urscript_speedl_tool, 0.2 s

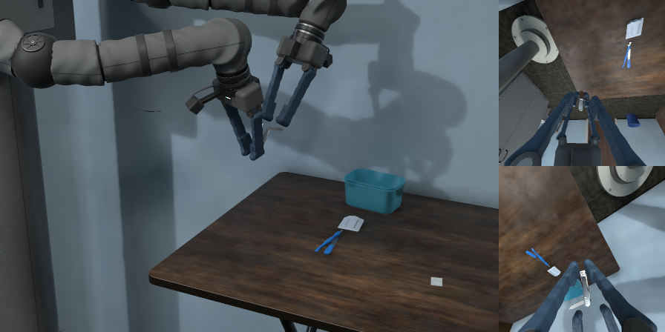R 4 507 1447, 20 94 28, -64 -9 76, 10. L 52 447 1488, -38 87 -32, 65 0 -76, 34. Camera 678, 0 35 94, 100 0 0

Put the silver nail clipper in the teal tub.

speedl(in_tool([0.000, 0.000, 0.000, 0.00, 0.00, 0.00]), a=5) # right
rq_move(255) # right
speedl(in_tool([-0.004, -0.002, 0.042, 0.00, 0.00, 0.00]), a=5) # left
rq_move(185) # left
